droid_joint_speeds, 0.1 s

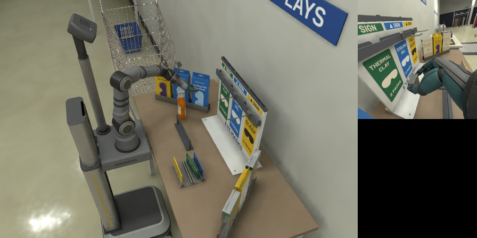R joints -14 1 19 112 113 -68 -8, 498 75 281, 81 -1 -59, -2 -100 -1, 13, tips 13 21 104, 13 55 105, 5 38 53. Torso joints 577. Base. Camera 12 -1238 1344, 21 70 -68, 95 -30 -3

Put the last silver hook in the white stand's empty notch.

[0.16, 0.14, -0.15, -0.64, 0.07, 0.08, -0.63, 1.00, 0.000, 0.000, 0.000, 0.000, 0.000, 0.000, 0.000, 0.000, 0.000, 0.000, 0.000, 0.000, 0.00]
